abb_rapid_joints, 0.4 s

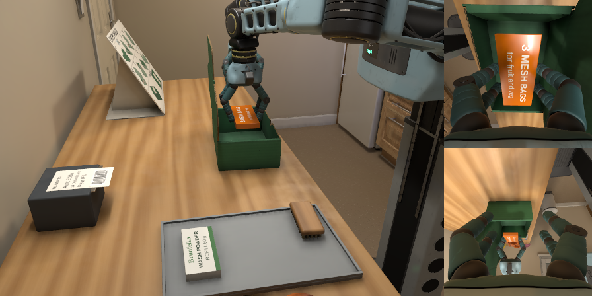R joints 103 84 -103 116 -60 70 30, 413 -249 1019, 4 57 -82, -100 8 0, 78, tips 19 -47 131, 19 47 132, -19 47 132, -19 -47 131. L joints 104 9 -104 84 -75 80 68, 460 -25 989, -1 1 -100, 100 -7 -1, 52, tips 19 34 130, 19 -34 131, -19 -35 131, -19 34 131. Torso joints 709. Base. Camera 649 832 1322, -13 -89 -44, -99 16 -2
T_ROB_R: MoveAbsJ [103.2,84.0,-103.1,115.6,-59.6,70.0,30.5], vmax, fine, tool0;
T_ROB_R: g_MoveTo 77.6;
T_ROB_R: Set_thumb [18.5,-46.6,131.3];
T_ROB_R: Set_index [18.6,47.1,131.6];
T_ROB_R: Set_middle [-18.6,46.7,131.6];
T_ROB_R: Set_ring [-18.6,-46.6,131.4];
T_ROB_L: MoveAbsJ [103.6,9.4,-103.9,84.1,-75.2,80.4,67.7], vmax, fine, tool0;
T_ROB_L: g_MoveTo 52.0;
T_ROB_L: Set_thumb [18.6,33.7,130.5];
T_ROB_L: Set_index [18.6,-34.4,130.8];
T_ROB_L: Set_middle [-18.6,-34.6,130.9];
T_ROB_L: Set_ring [-18.6,33.7,130.7];
Set_torso [709.2];
Set_base [0.0,0.0,0.0];

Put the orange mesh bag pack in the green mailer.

T_ROB_R: MoveAbsJ [103.2,84.0,-103.1,115.6,-59.5,70.0,30.4], vmax, fine, tool0;
T_ROB_R: g_MoveTo 78.1;
T_ROB_R: Set_thumb [18.5,-46.9,131.2];
T_ROB_R: Set_index [18.6,47.5,131.5];
T_ROB_R: Set_middle [-18.6,47.1,131.5];
T_ROB_R: Set_ring [-18.6,-47.0,131.4];
T_ROB_L: MoveAbsJ [103.5,7.8,-103.7,83.1,-75.5,80.2,68.1], vmax, fine, tool0;
T_ROB_L: g_MoveTo 37.0;
T_ROB_L: Set_thumb [18.6,26.1,129.7];
T_ROB_L: Set_index [18.6,-19.9,128.2];
T_ROB_L: Set_middle [-18.6,-21.4,129.2];
T_ROB_L: Set_ring [-18.6,21.1,128.9];
Set_base [-0.3,-0.2,0.0];
